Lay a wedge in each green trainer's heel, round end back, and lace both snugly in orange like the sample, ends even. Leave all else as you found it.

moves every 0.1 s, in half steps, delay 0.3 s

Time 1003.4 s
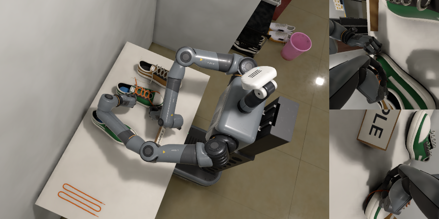C569 R526852381500555584410537476000t517536607i524551609m506544575r487540567e553755413 L487837392510563577409475533000t517460608i524451609m506455564r486457556e517786303

Rt501504500
Rt501505500
Rt501501499i500498498
Rt501504498i500495497m500500499r500500499
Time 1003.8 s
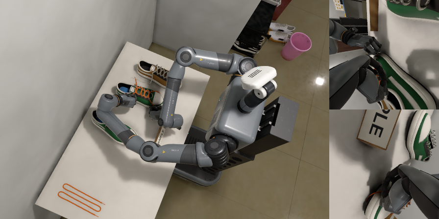C569 R526853381500555584410537476000t517537608i524549609m506544575r487540567e553755413 L487837392510563577409475533000t517460608i524451609m506455564r486457556e517786303

R502500499497500499500t501507496i499492494m500500497r500500497
R509496496490496495500t502509496i500491494
R517494493482492492500m500500497r500500497
R521492492479490489500t501506497i499493495m500500497r500500497
R520492490479490491500t501504498i500495497m500500497r500500497
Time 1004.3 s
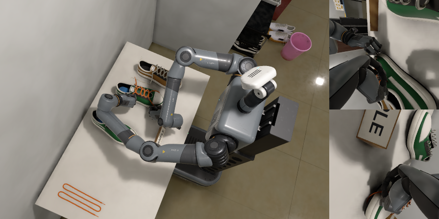C569 R526853381500556583411537475000t517538608i524549609m506544573r487540565e553754415 L487837392510563577409475533000t517460608i524451609m506455564r486457556e517786303

R512496493487494494500m500500497r500500497
Rm500500497r500500497
R500500500m500500497r500501498
hold
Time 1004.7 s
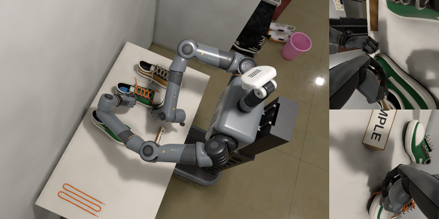C569 R530852379498568573415538463000t517538608i524549609m506544569r487540561e555751422 L487837392510563577409475533000t517460608i524451609m506455564r486457556e517786303

R501498502499500498500m500501499r500501499
R510498509489496494500
R519498516479490489500
R525496520474488489500e534484577
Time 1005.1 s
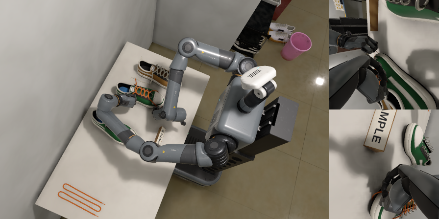C569 R530852379499568573416539463000t517538608i524549609m506544566r487541559e555751422 L487837392510563577409475533000t517460608i524451609m506455564r486457556e517786303

R525496520473488487500
R523496521473488487500
R521496522473488487500i500495496
R518496523473488487500
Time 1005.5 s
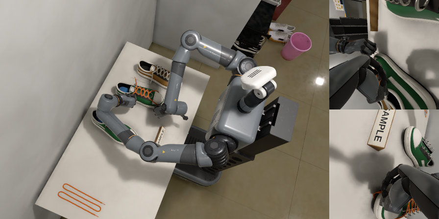C569 R534851382499578562422538451000t517538608i524549609m506545566r487542559e562747437 L487837392510563577409475533000t517460608i524451609m506455564r486457556e517786303

R515498527473488485500
R515498528473490485500t501505497i499494496m500500499r500501499
R513496529472490489500t502506497m500500498
R509496529474488495500t502507497i500493495
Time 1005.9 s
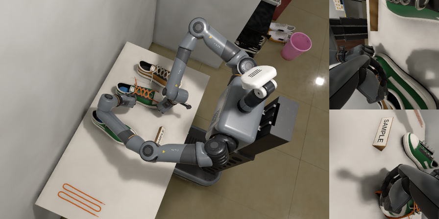C569 R538851387502589545431534436000t517538608i524549609m506545566r487542559e573744450 L487837392510563577409475533000t517460608i524451609m506455564r486457556e517786303

R508500525477488496500t502508496i500492494m500500498r500500499e519450499
R500506511480492503500i499491494e456390420
R493500516485496506500e417356341
R497492531489496500500t501507497i499492495e446390360
